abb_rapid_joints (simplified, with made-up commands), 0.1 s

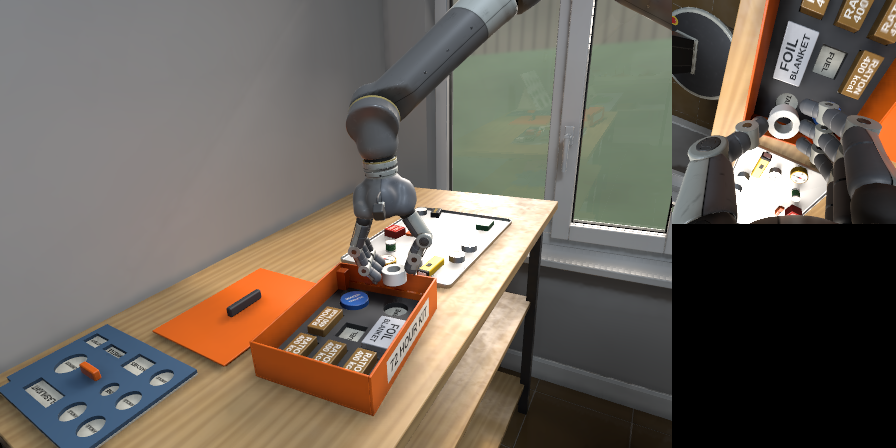R joints 4 50 32 88 -47 65 -2, 631 179 114, -6 -3 -100, 93 37 -7, 40, tips 0 -33 176, 30 29 178, 0 30 178, -30 30 178. Torso joints 860. Base. Camera 260 825 484, 57 -74 -35, -81 -58 -9
MoveAbsJ [4.0,49.9,31.8,87.7,-47.2,64.7,-1.7], v10, fine, tool0;
g_MoveTo 40.4;
Set_thumb [0.0,-33.4,176.0];
Set_index [30.3,28.9,177.8];
Set_middle [0.0,30.3,178.3];
Set_ring [-30.3,29.6,177.7];
Set_torso [860.2];
Set_base [0.0,0.0,0.0];

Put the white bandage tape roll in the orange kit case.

MoveAbsJ [3.8,51.5,31.0,88.3,-47.3,61.5,-0.1], v150, fine, tool0;
g_MoveTo 37.2;
Set_thumb [0.0,-32.7,175.6];
Set_index [30.3,29.0,177.8];
Set_middle [0.0,28.2,177.7];
Set_ring [-30.3,28.9,177.7];
